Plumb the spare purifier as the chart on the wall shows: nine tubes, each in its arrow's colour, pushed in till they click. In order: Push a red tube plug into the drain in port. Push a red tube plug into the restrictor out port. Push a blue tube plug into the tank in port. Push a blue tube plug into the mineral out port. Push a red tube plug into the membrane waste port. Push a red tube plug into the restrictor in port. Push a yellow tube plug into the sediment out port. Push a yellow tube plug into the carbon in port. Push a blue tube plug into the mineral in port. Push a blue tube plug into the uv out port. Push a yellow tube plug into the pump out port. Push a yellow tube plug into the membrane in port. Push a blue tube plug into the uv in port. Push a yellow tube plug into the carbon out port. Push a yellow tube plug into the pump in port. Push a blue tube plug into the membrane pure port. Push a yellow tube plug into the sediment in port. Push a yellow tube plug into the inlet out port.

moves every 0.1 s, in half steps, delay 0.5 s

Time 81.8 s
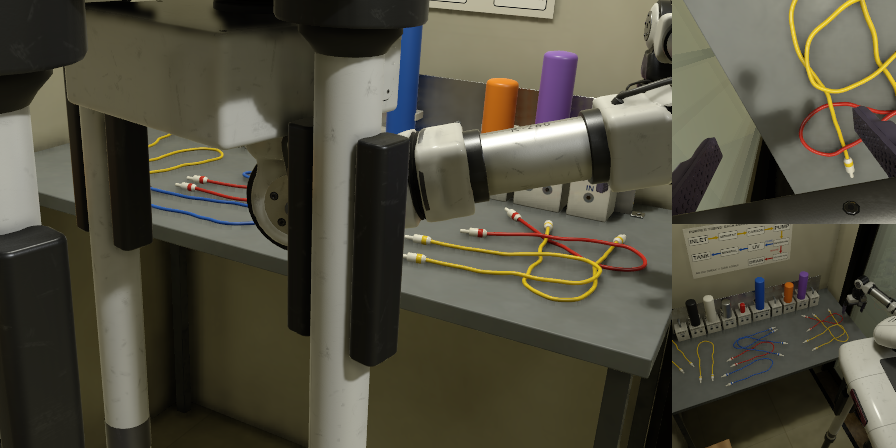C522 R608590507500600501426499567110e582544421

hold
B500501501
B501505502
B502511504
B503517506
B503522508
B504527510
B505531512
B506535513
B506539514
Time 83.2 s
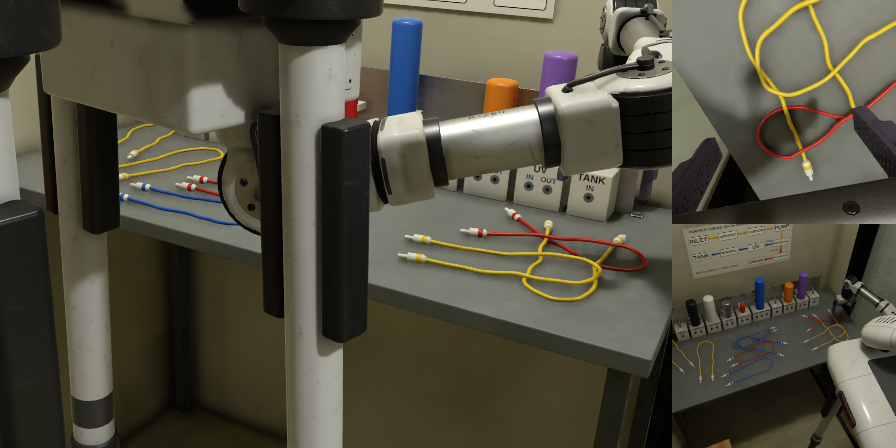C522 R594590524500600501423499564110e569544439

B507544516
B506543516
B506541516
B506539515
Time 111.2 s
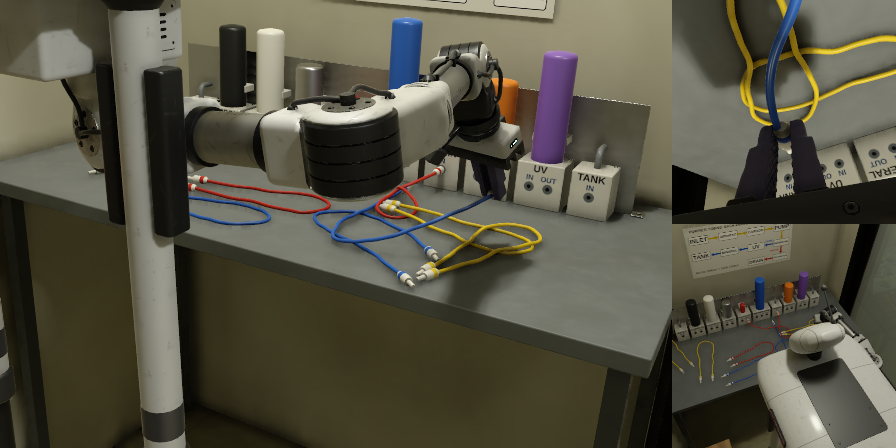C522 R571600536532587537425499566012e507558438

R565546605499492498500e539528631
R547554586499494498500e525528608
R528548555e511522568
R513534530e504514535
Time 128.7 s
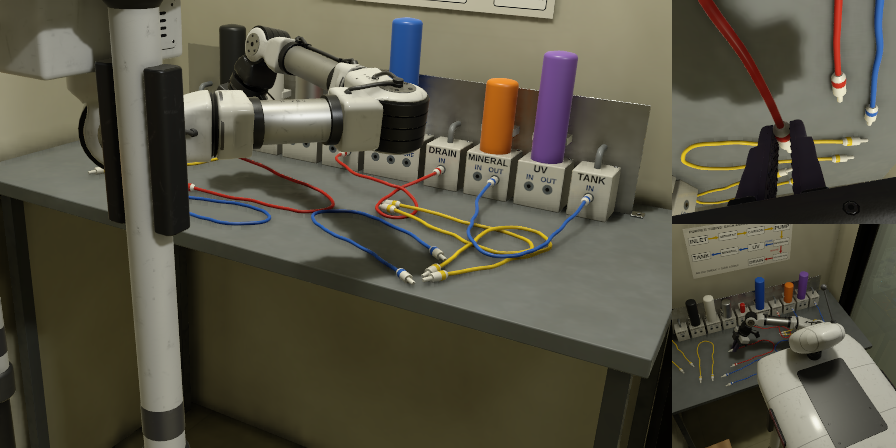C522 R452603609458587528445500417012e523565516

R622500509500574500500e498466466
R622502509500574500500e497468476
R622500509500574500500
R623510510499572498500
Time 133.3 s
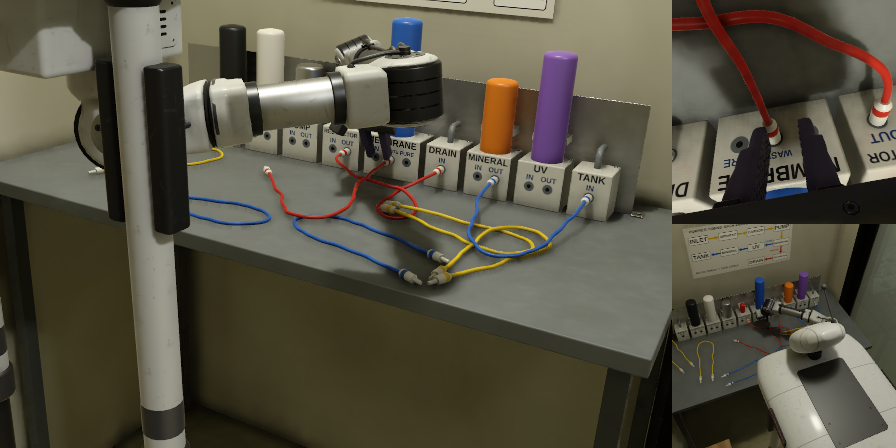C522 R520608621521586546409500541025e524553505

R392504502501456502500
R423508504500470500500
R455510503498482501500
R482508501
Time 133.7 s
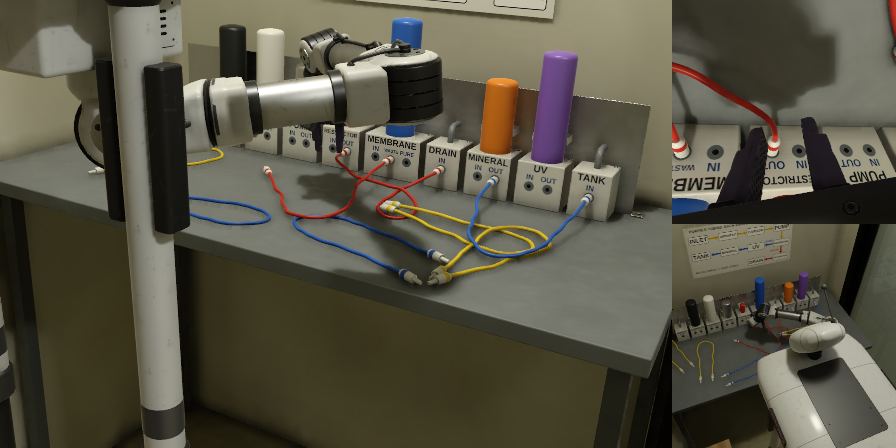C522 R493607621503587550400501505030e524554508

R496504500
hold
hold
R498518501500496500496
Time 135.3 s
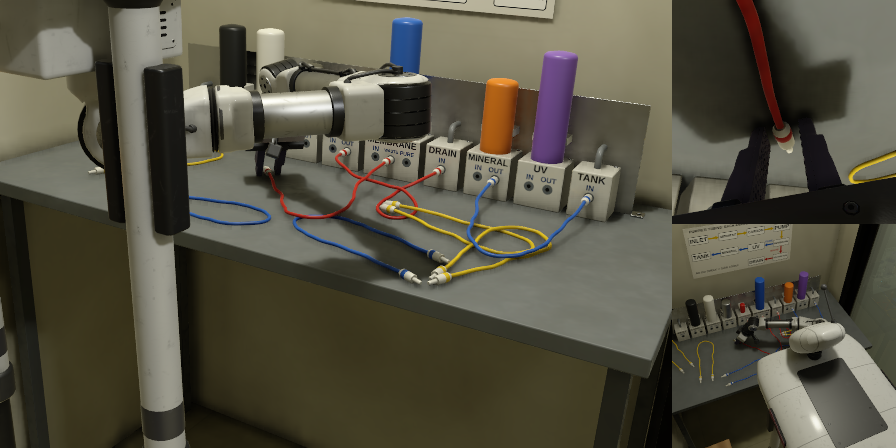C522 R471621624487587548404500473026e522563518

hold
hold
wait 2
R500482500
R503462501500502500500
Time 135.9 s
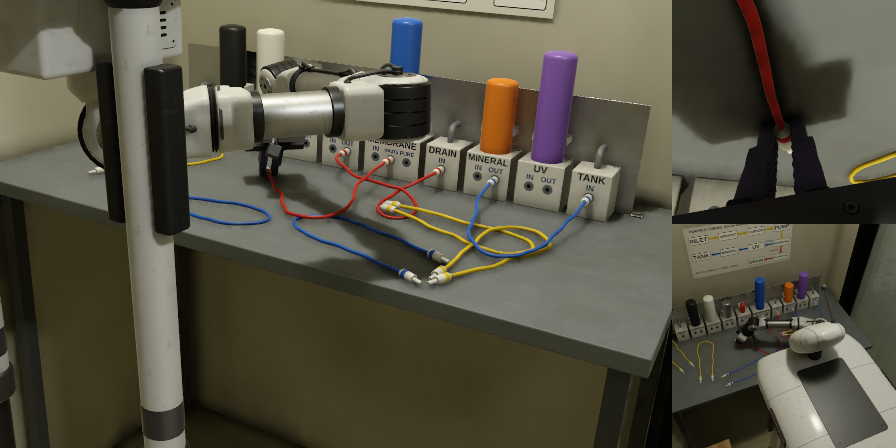C522 R471621625487587548404500473012e522563518

R514438503500512500500
R527426507500524500500e499452494
R548438513500544500500e496450500
R568460520500562500500e492456510
R580484524502572499500e490466518
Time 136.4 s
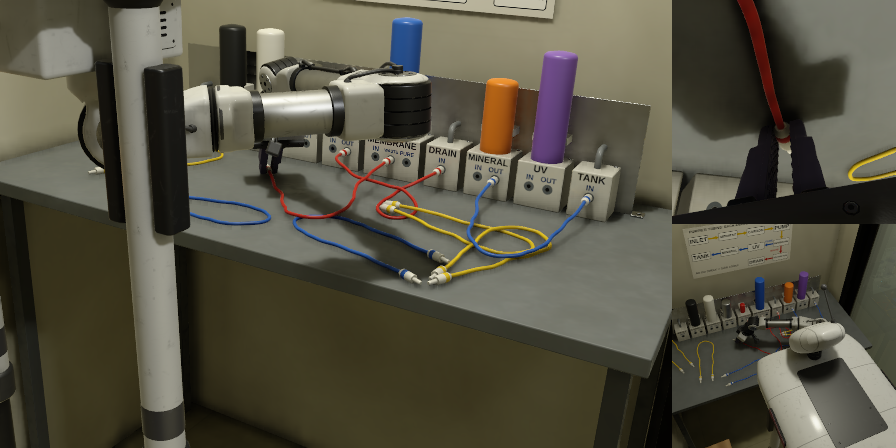C522 R471618625487587548404500474012e522562517

R583500525502574499500e488476526
R573520524500564500500e490494529
R558536523500548500500e491508531
R538540517499528498500
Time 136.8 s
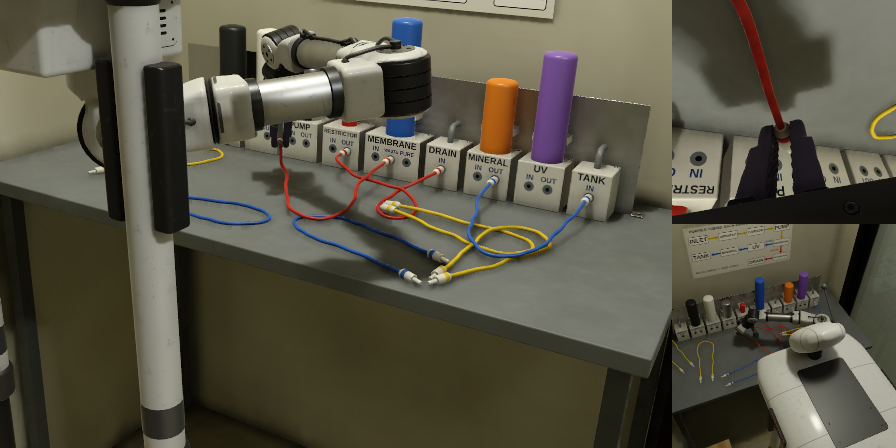C522 R480605627501587550400499503012e521552518

R518532510499512498500
R505518504
hold
hold
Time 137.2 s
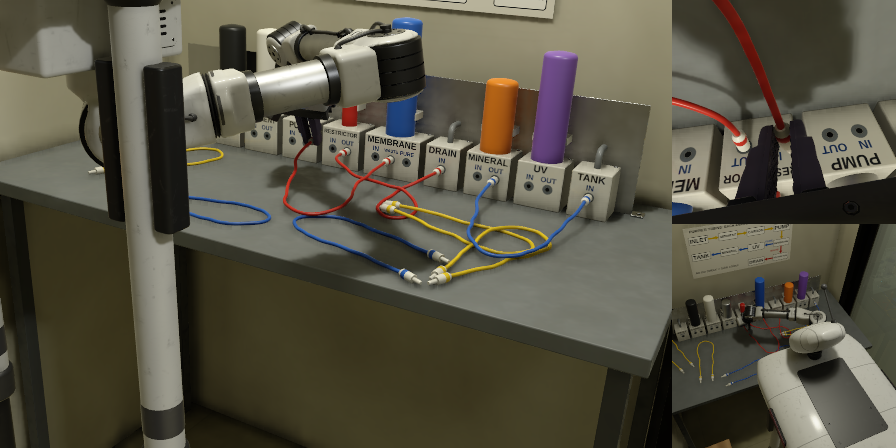C522 R495609632522587544411499546012e519550524

R500500500
hold
R502500503
R504500507
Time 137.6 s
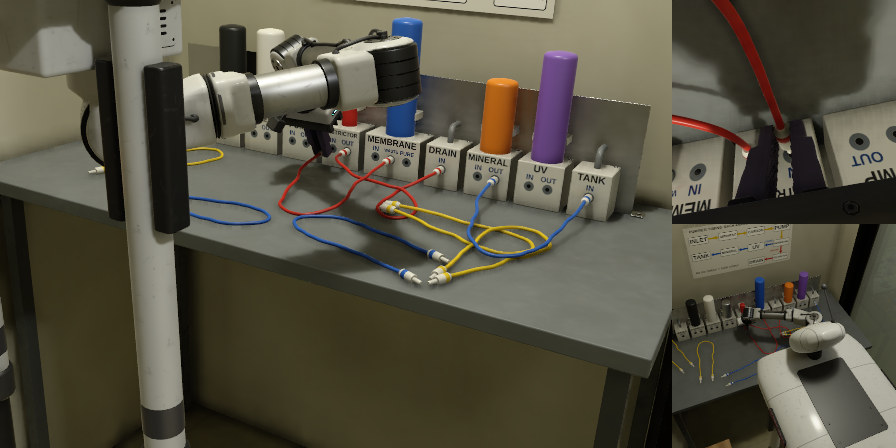C522 R498613634525587543414500551012e518553526

R506500510
R507500512
R508500514
R510500517
R514500524
R518502531502502499500
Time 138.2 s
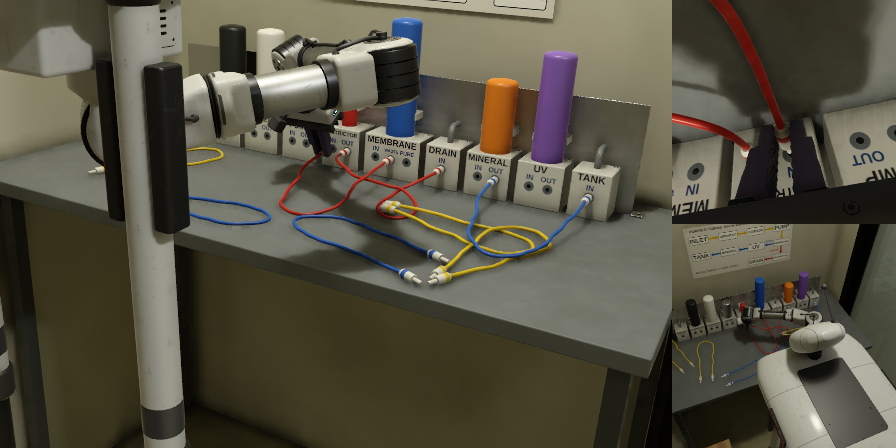C522 R498613635525587543414500551012e518553527

R518500531
R522500533e494500513
R518500526
R516500523
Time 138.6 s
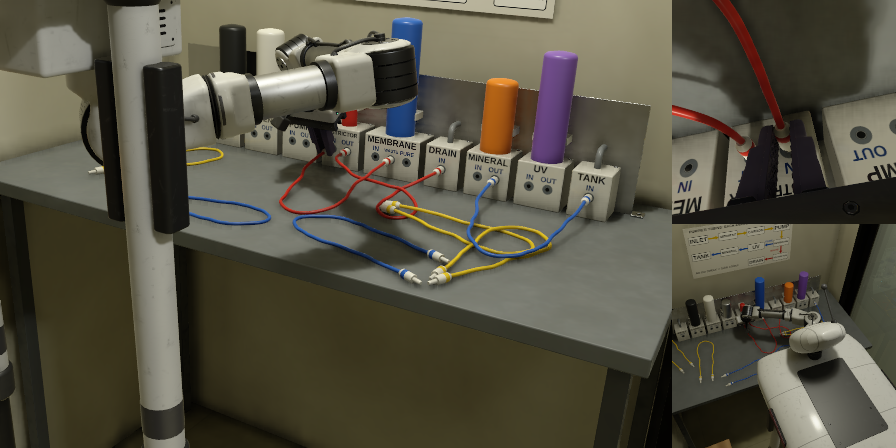C522 R500613637525587542414500551012e517554529

R508502509
R501500497
R499500494
hold
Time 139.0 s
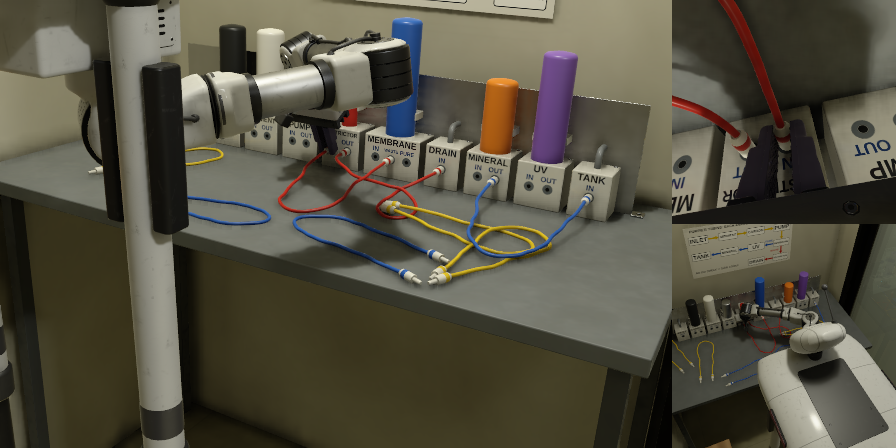C522 R501613639524589540414500551012e516554531

R498500497500500500500
hold
R498500497500500500513
hold
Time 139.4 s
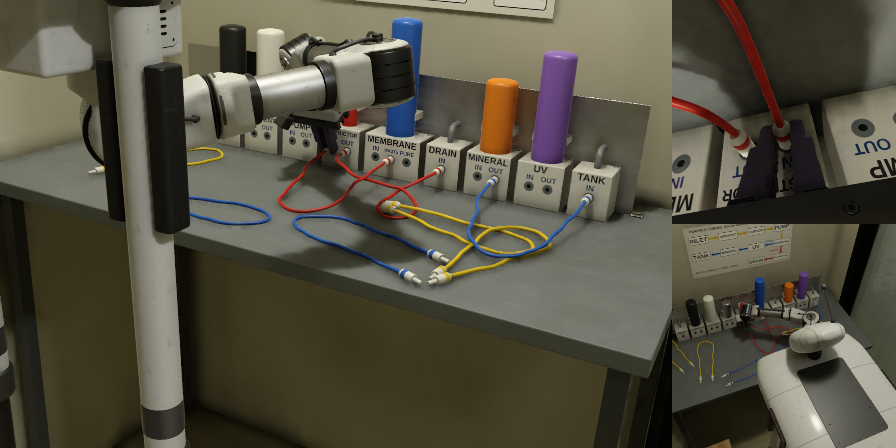C522 R501613639526587543414500551012e517554530

hold
hold
R499498498
R491488493500494500500
R479474489500486500500
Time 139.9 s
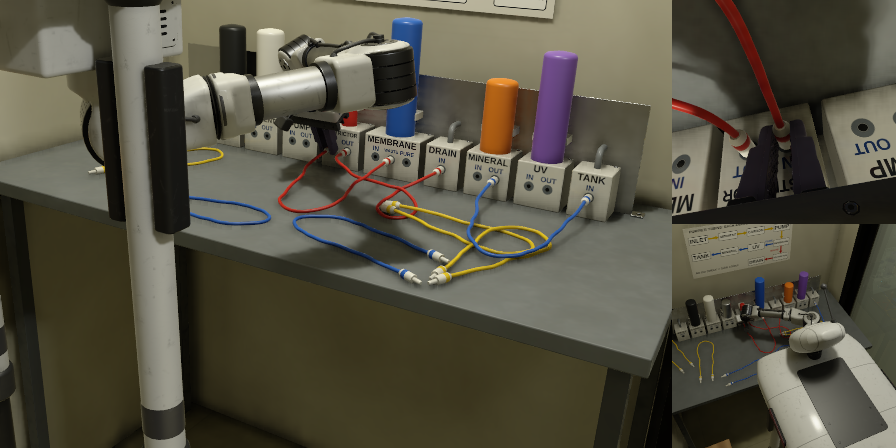C522 R501613639526586543414500551020e517554529

R458470488500470500500e504482484
R436476487500454500505e507490480
R420486487498440501500e508502481
R412496490498432501500e508514486
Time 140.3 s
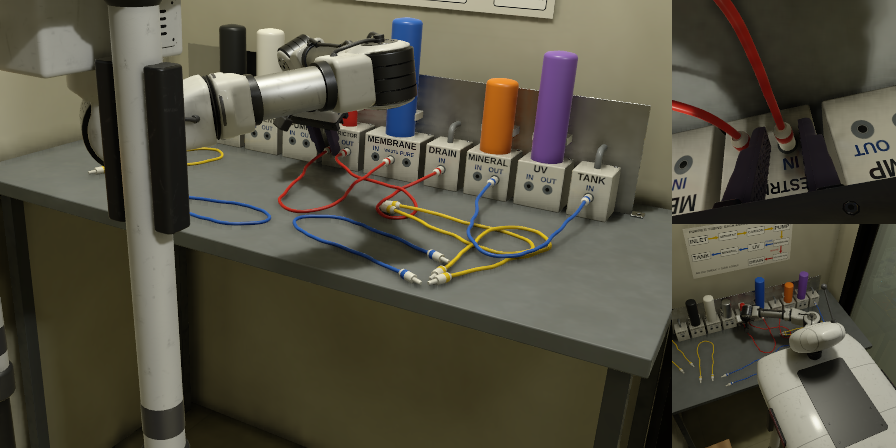C522 R500612638525586544413500550025e518554528

R409500492500430500500e503518498
R408500490500430500500
R409500489500428500500
R409500489498428501500
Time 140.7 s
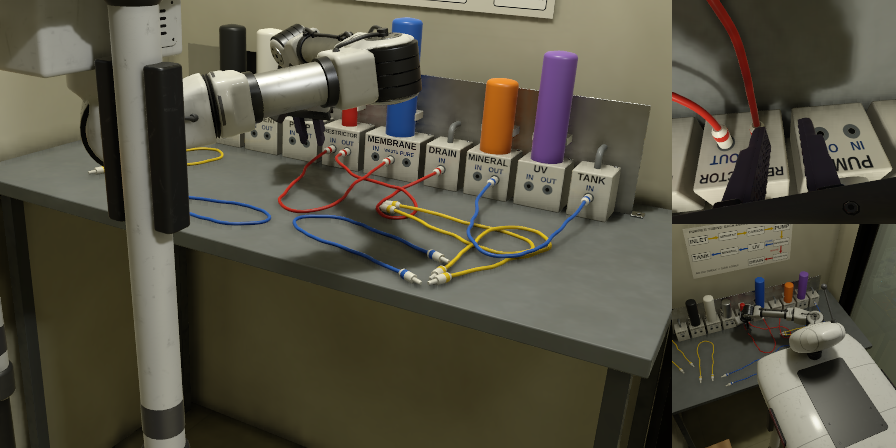C522 R488607635511587549402500522028e519552525

R408500490500428500500e489528532
R408502490500428500500e484524540
R410502491500428500500
R410500491500428500500
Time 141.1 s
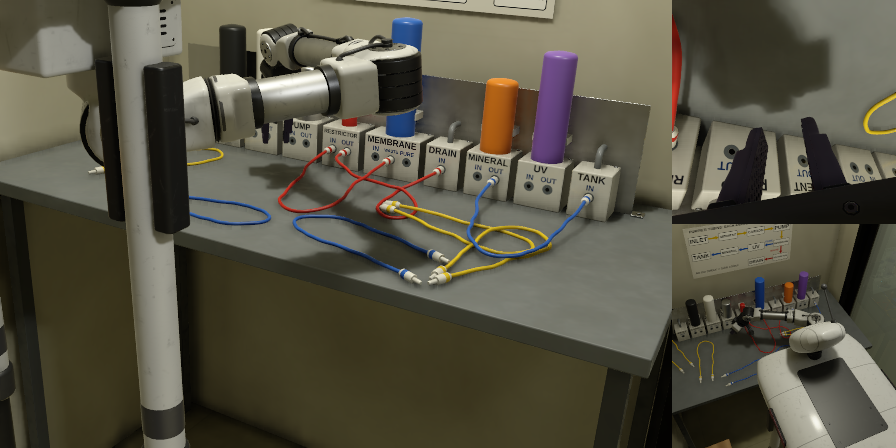C522 R469607633486587548404500471030e519557525

R408500490500430500500
R409500489500430500500
R409500489498428501500e452512571
R410500491498428501500e444508573
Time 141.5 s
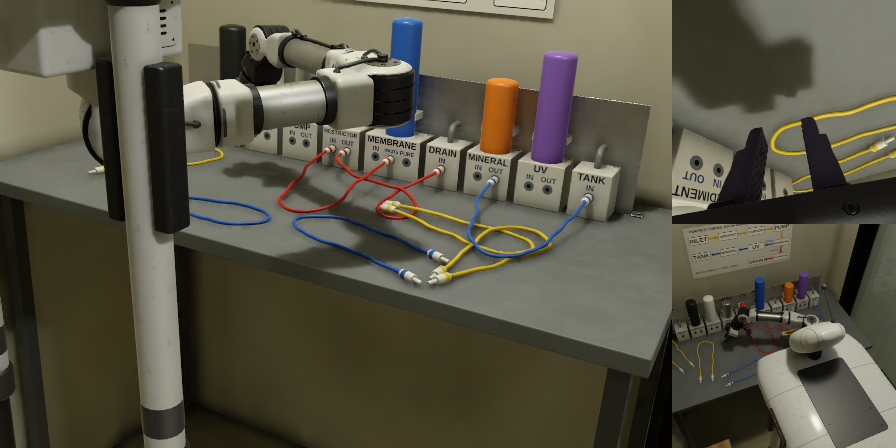C522 R452607631466587537427500432030e517561530

R409502489500428500500e434508577
R408502490500428500500e428506574
R409502489500430500500e419504574
R410500491500430500500e409498573
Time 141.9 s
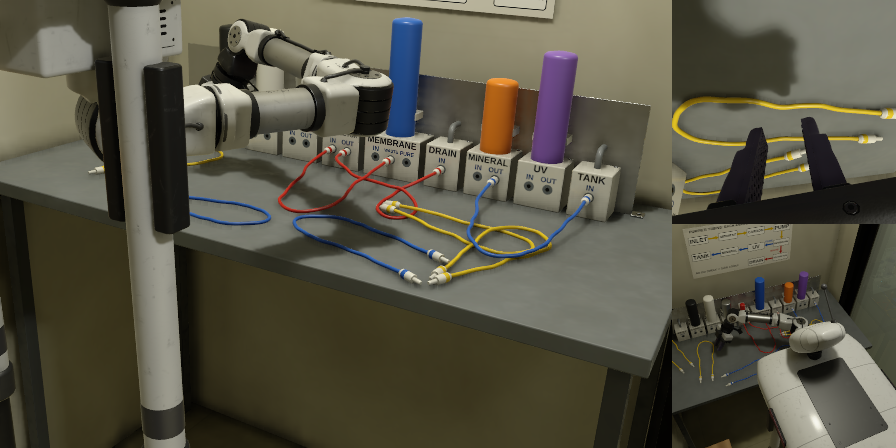C522 R431607629451587512476500403030e508568547

R418500491500436500500e410498563
R428502492502444499500e413498554
R449508493500460500500e437498535
R469512495500478500500
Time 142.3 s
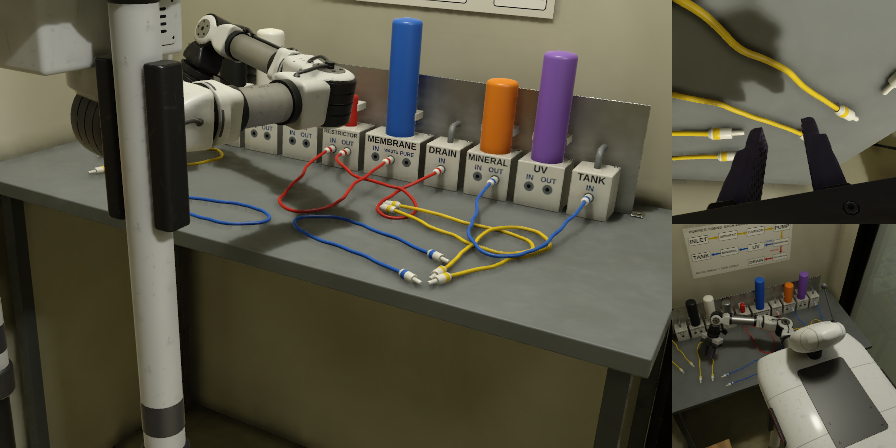C522 R412607627452586486527500404030e493569563

R486508497500492500500
hold
hold
hold
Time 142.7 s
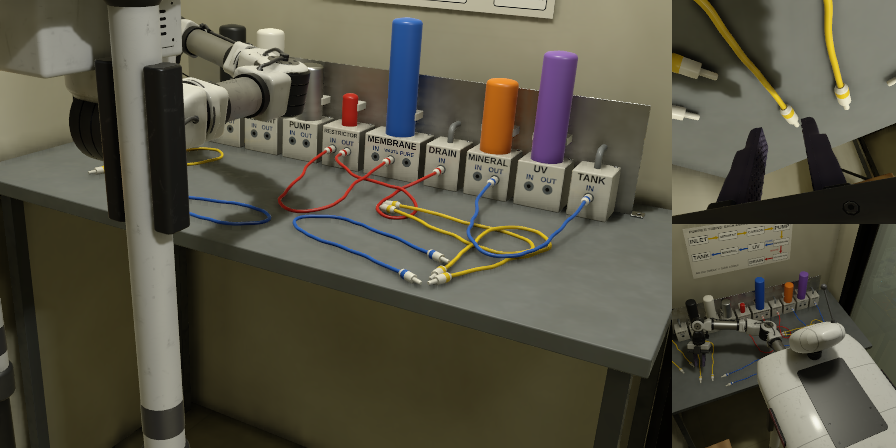C522 R397608625461587468563500422030e475568574

R492520486501490502496
R481538472501480502500
R478546471500482500500
R482544478500490500500
R490536487
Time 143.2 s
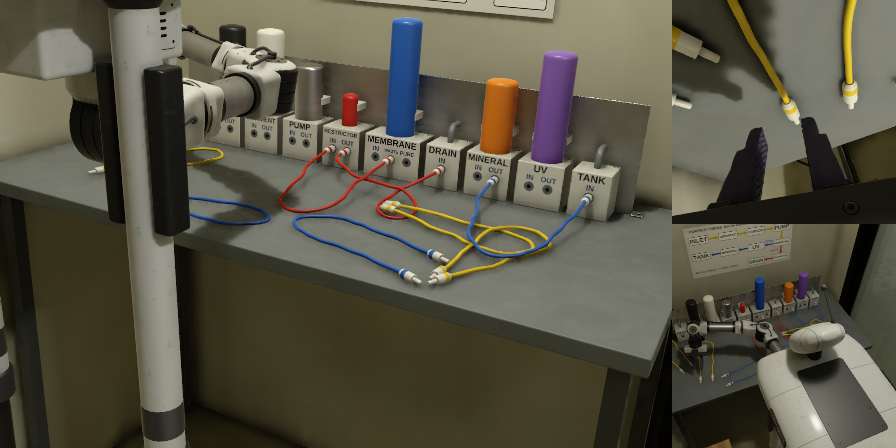C522 R395609625463587467566500425030e474569575

R496528493e500506500
R499514498
hold
hold
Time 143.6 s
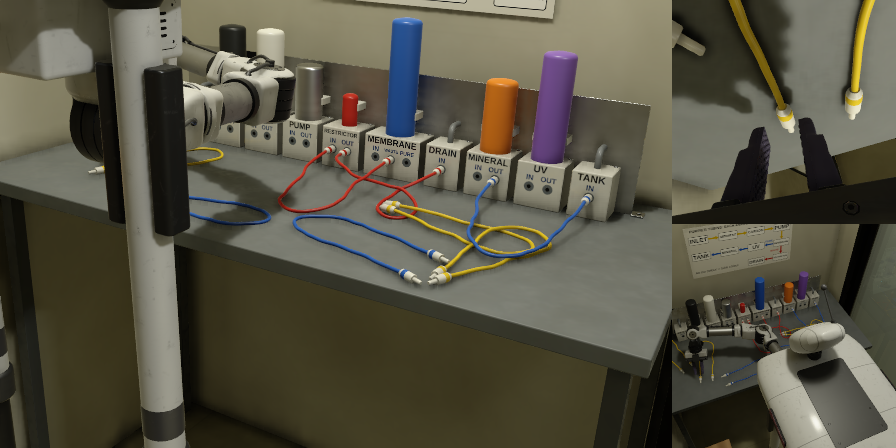C522 R391616620466587463573500432026e472574575

R500500500500500500474
hold
hold
hold
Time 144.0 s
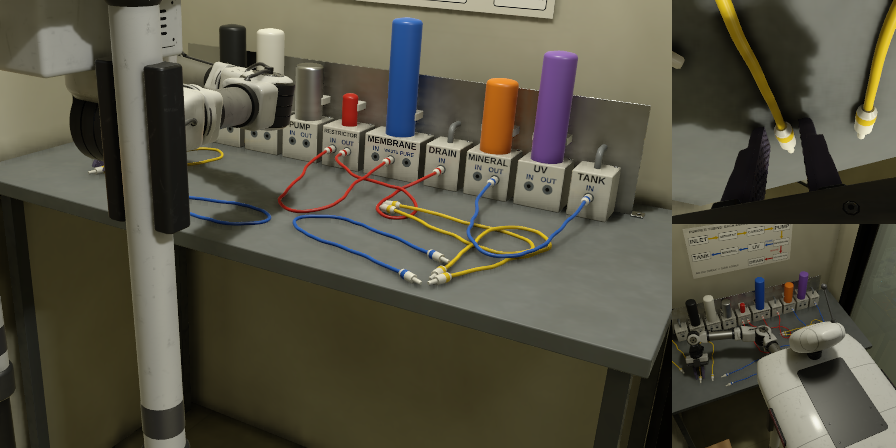C522 R390621619466586463574500433026e473575575

hold
hold
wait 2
R500484500
R501464502500502500500
